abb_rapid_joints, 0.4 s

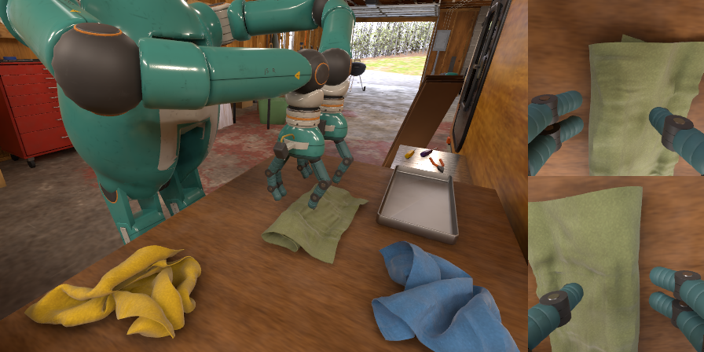R joints 77 34 -67 92 75 -90 -109, 451 -47 869, 0 0 -100, -100 -1 0, 54, tips 0 -36 146, 12 35 147, -12 35 147. L joints 101 43 -102 97 -84 62 73, 454 84 873, 2 -1 -100, 100 1 2, 54, tips 0 36 145, 12 -35 147, -12 -35 147. Torso joints 483. Base. Camera 655 -511 1138, -47 78 -41, 85 53 3
T_ROB_R: MoveAbsJ [76.6,34.1,-66.8,92.3,75.3,-90.3,-109.1], vmax, fine, tool0;
T_ROB_R: g_MoveTo 54.1;
T_ROB_R: Set_thumb [0.0,-35.9,145.9];
T_ROB_R: Set_index [11.5,35.3,146.6];
T_ROB_R: Set_middle [-11.5,35.2,146.8];
T_ROB_L: MoveAbsJ [100.9,42.7,-101.8,96.7,-83.8,62.4,72.5], vmax, fine, tool0;
T_ROB_L: g_MoveTo 54.1;
T_ROB_L: Set_thumb [0.0,36.1,145.5];
T_ROB_L: Set_index [11.5,-35.3,146.7];
T_ROB_L: Set_middle [-11.5,-34.9,146.8];
Set_torso [483.1];
Set_base [0.0,0.0,0.0];

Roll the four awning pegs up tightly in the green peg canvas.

T_ROB_R: MoveAbsJ [76.6,34.0,-66.8,92.4,75.1,-90.1,-109.0], vmax, fine, tool0;
T_ROB_R: g_MoveTo 53.3;
T_ROB_R: Set_thumb [0.0,-34.5,145.9];
T_ROB_R: Set_index [11.5,34.5,146.6];
T_ROB_R: Set_middle [-11.5,34.4,146.8];
T_ROB_L: MoveAbsJ [100.9,42.8,-102.0,97.2,-84.4,62.2,73.1], vmax, fine, tool0;
T_ROB_L: g_MoveTo 53.6;
T_ROB_L: Set_thumb [0.0,35.6,145.5];
T_ROB_L: Set_index [11.5,-34.5,146.8];
T_ROB_L: Set_middle [-11.5,-34.9,146.9];
